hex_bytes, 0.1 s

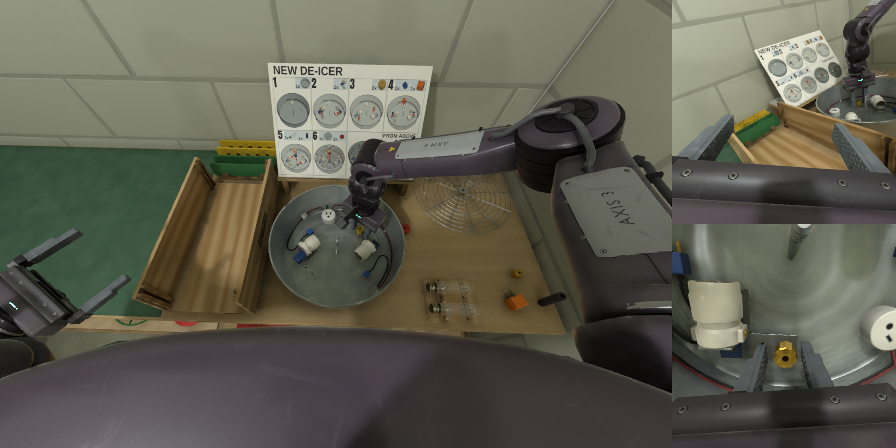R 75 652 369, 0 100 0, -78 0 62, 37. L -425 414 175, 60 7 80, 74 34 -58, 110. Base. Camera 682, 0 86 51, 100 0 0

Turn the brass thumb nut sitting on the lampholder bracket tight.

800800800800800800D4B800800800800800800000800800800
